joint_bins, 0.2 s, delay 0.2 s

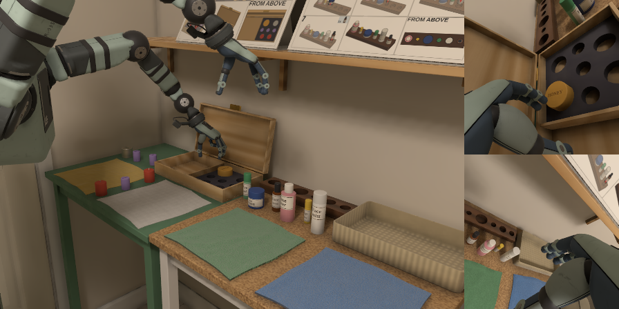R joints 152 13 42 95 46 -21 -10, 555 -109 1177, 0 0 -100, 100 0 0, 81, tips 13 -10 103, 18 89 104, 3 90 105, -11 90 102. L joints 108 17 -29 70 -50 -3 -30, 589 353 871, 1 0 -100, -87 49 -1, 59, tips 13 -2 105, 20 -74 106, 5 -74 106, -8 -34 55. Torso joints 755. Base. Camera 280 -1015 1339, 26 91 -32, 96 -27 1

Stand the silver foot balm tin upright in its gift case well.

128 128 128 128 128 128 128 255 128 128 128 128 128 128 128 128 128 128 128 128 137 137 119 151 132 143 127 181 128 128 128 128 128 128 128 128 128 128 128 128 128 128 128 128
